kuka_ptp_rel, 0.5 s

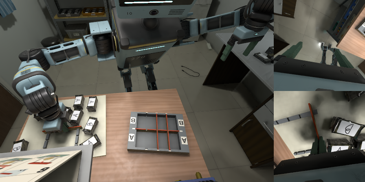R joints 126 82 -84 103 -89 96 -61, 461 -495 31, 0 0 -100, -99 14 0, 2. L joints 160 54 -88 103 -62 113 -125, 449 294 248, 0 0 -100, 0 -100 0, 110. Torso joints 266. Base. Camera 810 -266 595, -63 19 -76, 29 96 0

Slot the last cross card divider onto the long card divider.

R: PTP_REL {A1 2.58, A2 -1.30, A3 3.06, A4 -0.63, A5 1.54, A6 5.36, A7 -0.11}
R: GRIP(0.2)
